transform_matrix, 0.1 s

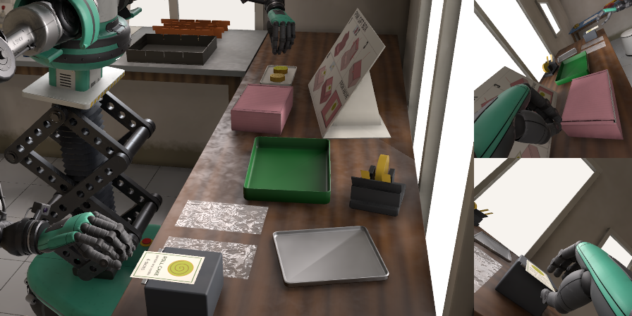R 367 -691 853, 80 -1 -60, 60 7 80, 28, tips 15 25 124, 21 68 125, 4 68 126, -13 69 122, -27 71 109. L 508 318 923, 3 -37 -93, -42 84 -35, 0, tips 14 -41 124, 21 -51 126, 4 -51 125, -12 -51 121, -27 -53 109. Base. Camera 741 -1482 1481, -18 87 -46, 98 19 -2
right matrix: -0.035 0.600 0.800 0.367 0.997 0.071 -0.009 -0.691 -0.062 0.797 -0.601 0.853; gripper: 0.028; thumb: 0.015 0.025 0.124; index: 0.021 0.068 0.125; middle: 0.004 0.068 0.126; ring: -0.013 0.069 0.122; little: -0.027 0.071 0.109
left matrix: -0.909 -0.416 0.032 0.508 -0.397 0.838 -0.374 0.318 0.129 -0.353 -0.927 0.923; gripper: 0.000; thumb: 0.014 -0.041 0.124; index: 0.021 -0.051 0.126; middle: 0.004 -0.051 0.125; ring: -0.012 -0.051 0.121; little: -0.027 -0.053 0.109
base: 0.000 0.000 0.000

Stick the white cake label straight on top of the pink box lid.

right matrix: -0.034 0.535 0.844 0.386 0.997 0.077 -0.009 -0.686 -0.070 0.841 -0.536 0.840; thumb: 0.015 0.025 0.125; middle: 0.004 0.069 0.126
left matrix: -0.909 -0.416 0.032 0.509 -0.397 0.838 -0.374 0.318 0.129 -0.353 -0.927 0.923; thumb: 0.015 -0.043 0.124; index: 0.021 -0.050 0.125; middle: 0.004 -0.050 0.125
